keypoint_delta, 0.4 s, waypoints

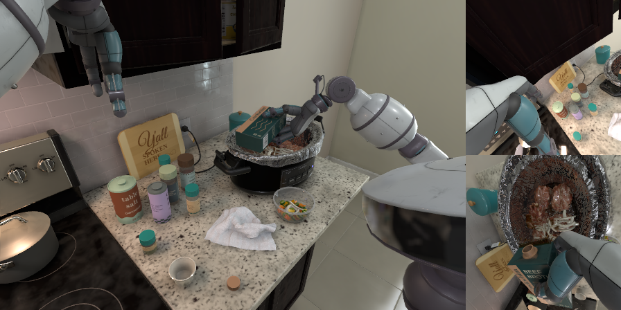R 120 365 819, -100 7 -6, 6 99 11, 51, tips 20 23 153, 30 93 155, 6 94 155. L -227 153 471, 0 100 0, 52 0 -85, 119, tips 21 14 152, 30 -130 154, 6 -130 154. Camera 620, 0 51 86, 100 0 0

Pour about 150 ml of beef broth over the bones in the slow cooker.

R500499500501515501499486497t504528494i499480496m500488497 L500500500
